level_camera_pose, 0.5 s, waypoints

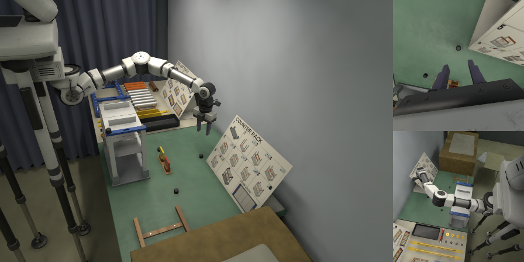R 80 731 1127, 0 100 0, 81 0 -59, 44. Base. Camera 908, 3 55 84, 100 -6 0
R520683532500600500581500441044 B500500500

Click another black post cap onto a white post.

R520723532500600500581501441044
